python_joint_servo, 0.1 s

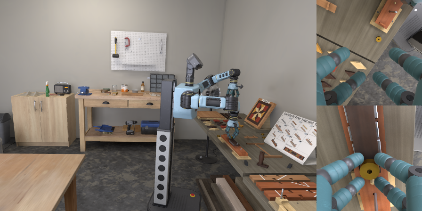R joints 91 0 -107 85 -87 73 74, 405 77 78, 0 0 -100, -99 -16 0, 12, tips 19 -14 131, 19 14 131, -19 15 131, -19 -14 131. L joints 121 63 -92 113 114 -107 100, 394 251 347, 0 -1 -100, -69 -73 0, 48, tips 19 32 131, 19 -32 131, -19 -13 131, -19 12 131. Torso joints 682. Base. Camera 215 -1669 660, -23 95 -21, 97 24 4
right.servo_j([1.593, 0.002, -1.874, 1.478, -1.518, 1.272, 1.300])
right.gripper.move(0.012)
right.move_thumb(0.019, -0.014, 0.131)
right.move_index(0.019, 0.014, 0.131)
right.move_middle(-0.019, 0.015, 0.131)
right.move_ring(-0.019, -0.014, 0.131)
left.servo_j([2.117, 1.097, -1.613, 1.976, 1.986, -1.866, 1.753])
left.gripper.move(0.048)
left.move_thumb(0.019, 0.032, 0.131)
left.move_index(0.019, -0.032, 0.131)
left.move_middle(-0.019, -0.013, 0.131)
left.move_ring(-0.019, 0.012, 0.131)
torso.move(0.682)
base.move(0.000, 0.000, 0.000)

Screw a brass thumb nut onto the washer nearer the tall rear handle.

right.servo_j([1.583, 0.010, -1.861, 1.482, -1.530, 1.278, 0.610])
right.gripper.move(0.013)
right.move_index(0.019, 0.014, 0.130)
right.move_middle(-0.019, 0.014, 0.132)
left.move_ring(-0.019, 0.013, 0.130)
